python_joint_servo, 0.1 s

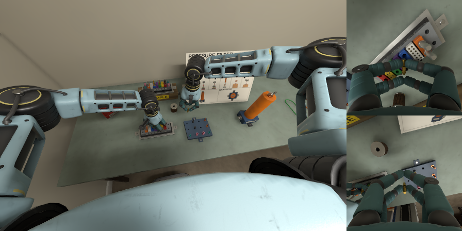R joints 100 42 -113 106 -87 73 -10, 452 -156 136, -1 0 -100, -30 -95 0, 0, tips 19 -7 131, 19 6 130, -19 11 131, -19 -10 131. L joints 85 18 -112 94 -97 67 126, 423 27 44, 0 0 -100, 68 74 0, 2, tips 19 8 108, 19 -10 109, -19 -7 108, -19 7 107. Torso joints 791. Base. Head -11 58. Camera 122 -14 617, 51 -10 -85, -19 -98 0
right.servo_j([1.746, 0.733, -1.967, 1.852, -1.514, 1.268, -0.178])
right.gripper.move(0.000)
right.move_thumb(0.019, -0.007, 0.131)
right.move_index(0.019, 0.006, 0.130)
right.move_middle(-0.019, 0.011, 0.131)
right.move_ring(-0.019, -0.010, 0.131)
left.servo_j([1.490, 0.313, -1.956, 1.648, -1.691, 1.168, 2.201])
left.gripper.move(0.002)
left.move_thumb(0.019, 0.008, 0.108)
left.move_index(0.019, -0.010, 0.109)
left.move_middle(-0.019, -0.007, 0.108)
left.move_ring(-0.019, 0.007, 0.107)
torso.move(0.791)
base.move(0.000, 0.000, 0.000)
head.move(-0.190, 1.016)

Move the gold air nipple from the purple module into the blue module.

right.move_thumb(0.019, -0.006, 0.130)
right.move_index(0.019, 0.003, 0.129)
right.move_middle(-0.019, 0.006, 0.130)
right.move_ring(-0.019, -0.005, 0.129)
left.servo_j([1.507, 0.322, -1.945, 1.665, -1.678, 1.184, 2.202])
left.gripper.move(0.000)
left.move_thumb(0.019, 0.007, 0.107)
left.move_index(0.019, -0.007, 0.106)
left.move_middle(-0.019, -0.005, 0.106)
left.move_ring(-0.019, 0.005, 0.106)
